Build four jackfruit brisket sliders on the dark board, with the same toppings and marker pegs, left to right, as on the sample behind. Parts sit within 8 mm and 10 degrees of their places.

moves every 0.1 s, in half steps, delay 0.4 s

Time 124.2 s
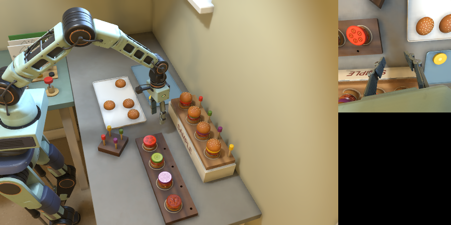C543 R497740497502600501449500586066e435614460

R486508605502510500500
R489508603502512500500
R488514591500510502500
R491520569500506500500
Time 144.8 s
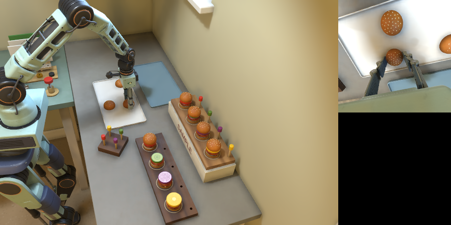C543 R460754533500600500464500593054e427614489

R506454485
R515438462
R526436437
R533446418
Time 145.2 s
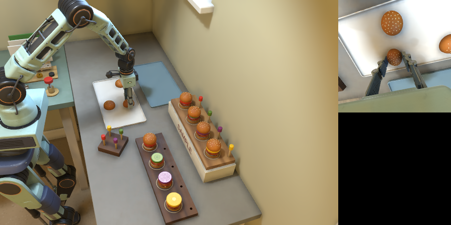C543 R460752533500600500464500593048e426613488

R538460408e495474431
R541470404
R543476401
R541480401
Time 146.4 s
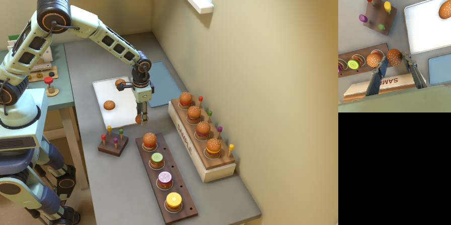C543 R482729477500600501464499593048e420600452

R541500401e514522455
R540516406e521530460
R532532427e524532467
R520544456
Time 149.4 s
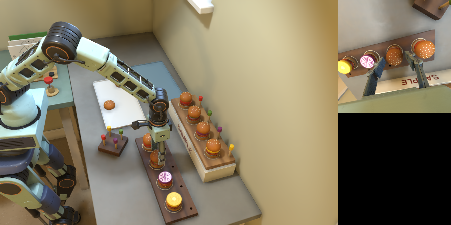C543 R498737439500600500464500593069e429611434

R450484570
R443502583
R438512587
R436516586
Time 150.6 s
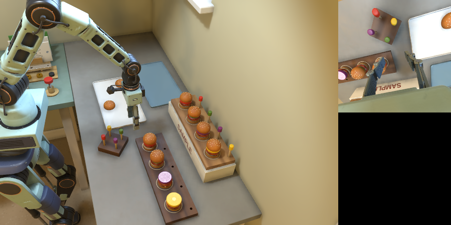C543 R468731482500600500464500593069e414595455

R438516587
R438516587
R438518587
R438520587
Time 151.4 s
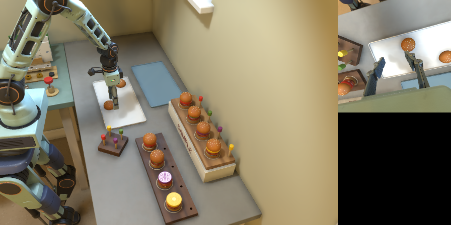C543 R443738518500600499464501593069e411596475

R500506502
hold
hold
hold
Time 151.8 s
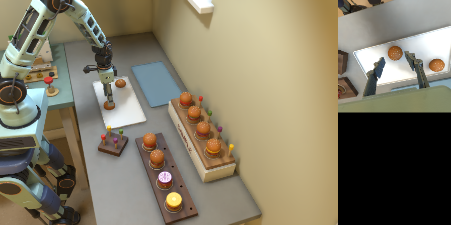C543 R436744528500600499464501593069e412600486

R500510500
R500522500
R500534500
R500540500
R500532500
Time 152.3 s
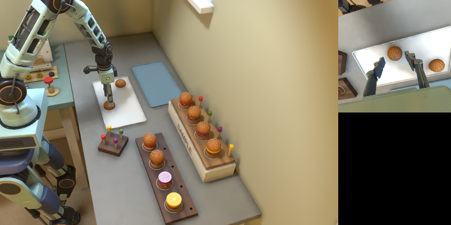C543 R436745528500600500464500593069e412600486

R500516502
R500506500
hold
R500500500
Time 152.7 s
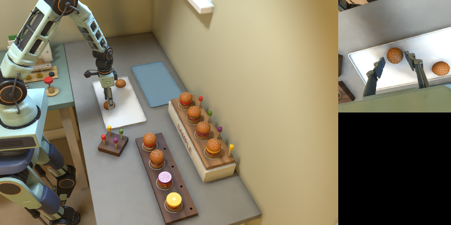C543 R436751528500600500464500593069e415604490

hold
hold
hold
R500500500500500500478
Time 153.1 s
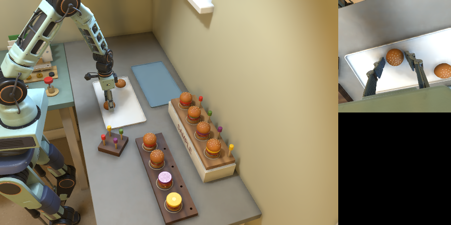C543 R436754528500600500464500593069e416605491

hold
hold
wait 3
R500492498
R502476498
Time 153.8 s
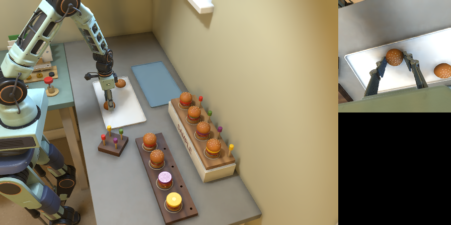C543 R436753528500600500464500593054e416605491

R508456487
R518440468
R533436448
R543446431
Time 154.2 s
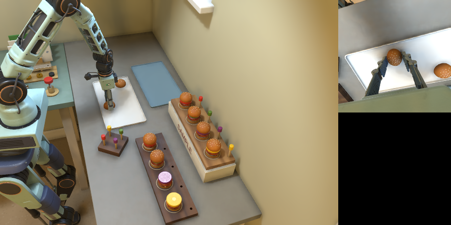C543 R436753528500600500464500593049e416605491

R551460420e495480429
R554470414e501486434
R554478412
R556484411
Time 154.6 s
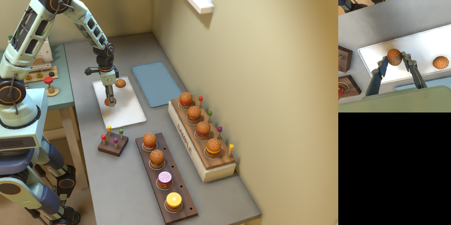C543 R441740520500600500464500593048e411596477

R558488411
R558488409498500500500
R556488411
R558488411
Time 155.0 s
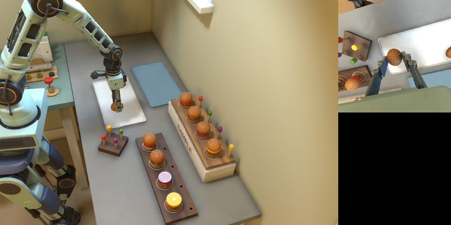C543 R451734504500600501464499593048e411594466

R558488411
R556488412
R556488411
R558490411
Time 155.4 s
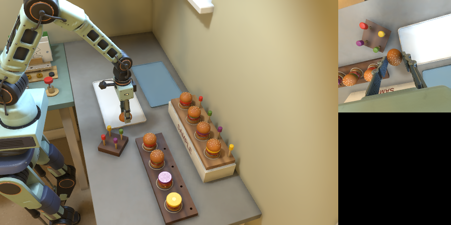C543 R463731484500600501464499593048e412594456

R560488409e516520454
R556488412
R556488411
R556490412
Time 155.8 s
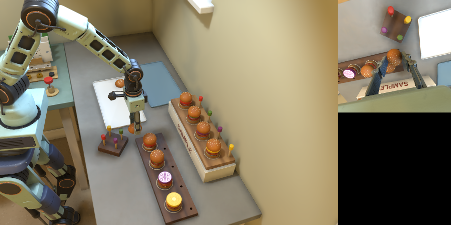C543 R475728465499600501464499593048e415596447

R558492409
R558496411
R556506412
R553522420
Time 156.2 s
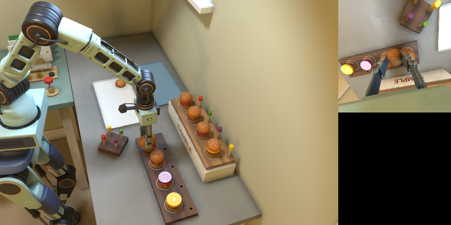C543 R488726445500600501464499593048e418601437

R543536437
R525548461
R510542483
R504522497
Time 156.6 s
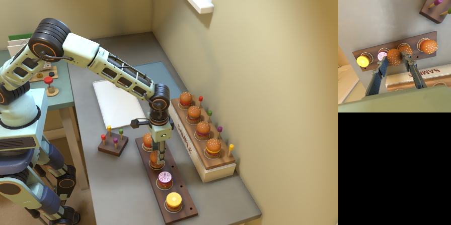C543 R500726425499600501464499593048e424609429

R502506502
hold
hold
hold
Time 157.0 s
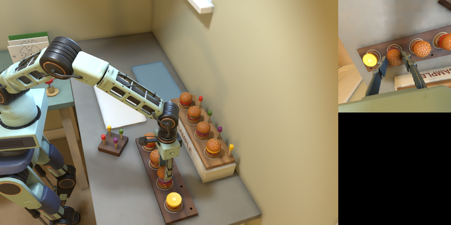C543 R506735415499600501464499593048e431619424

R500514500
R500528500
R500526500
R502512500
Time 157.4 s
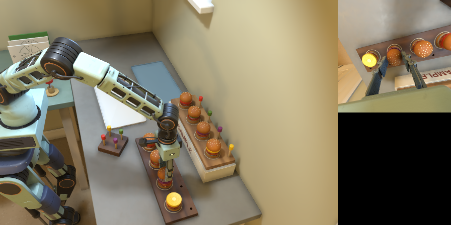C543 R506735415500600500464500593048e431619424

hold
R500502500
hold
hold
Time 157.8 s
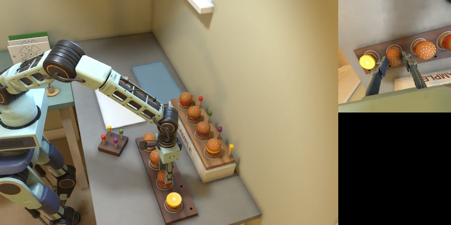C543 R506740415500600500464500593048e432621424

R500502500500500500522
hold
R500500500
hold
hold
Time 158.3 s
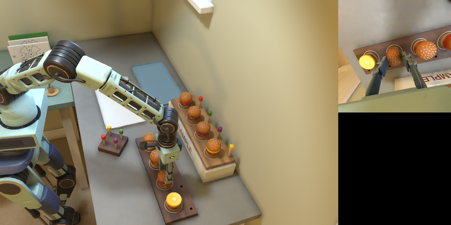C543 R506740415500600500464500593048e432621424

hold
R500492500
R500476500
R498456502
R497438508
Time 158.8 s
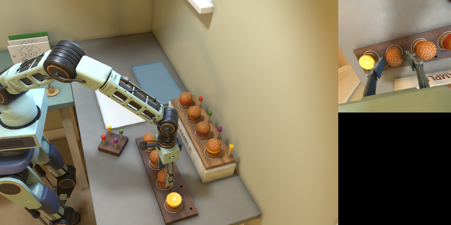C543 R506740415500600500464500593070e432621424

R488440529e474464511
R476458557
R465478582
R461496596
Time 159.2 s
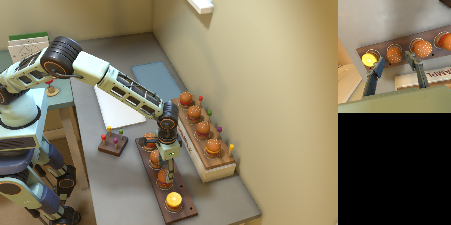C543 R506731416500600500464500593070e429616425

R461506600
R461510600
R461510600
R459512601
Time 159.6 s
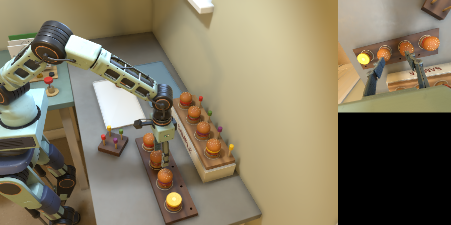C543 R501725429500600500464500593070e425609429

R459512601
R459510599
R459510599
R459510601
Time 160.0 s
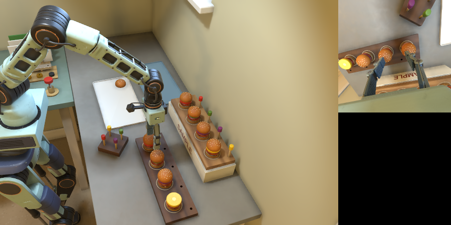C543 R492727451500600500464500593070e422603439

R460512602
R459512599e501500540
R460512602
R461512600
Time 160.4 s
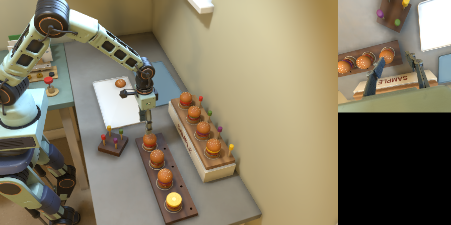C543 R484729473500600500464500593070e421600450

R461510600
R459510599
R461510600502500500500
R460510602
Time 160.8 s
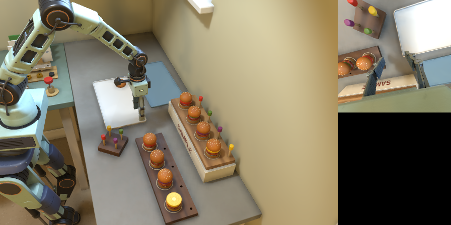C543 R474732498500600499464501593070e421600463

R459510601
R459510599
R461510600
R461510600
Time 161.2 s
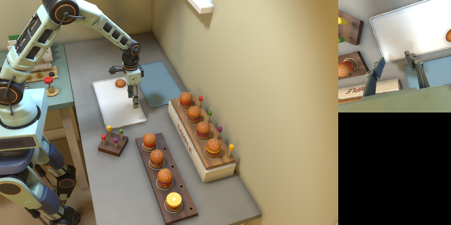C543 R467734517500600500464500593070e421602472

R461510600
R459510599
R461512600e497532554
R461514600
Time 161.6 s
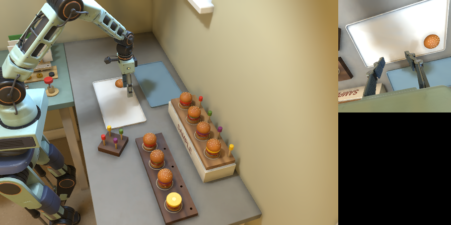C543 R457737542500600499464501593070e420607488

R467522584
R474530563
R487526537
R496516516
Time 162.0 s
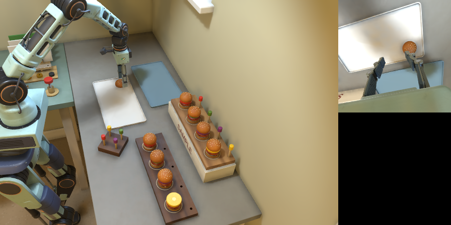C543 R449739561500600499464501593070e419612498

hold
hold
R500500498502500500500
R500500500
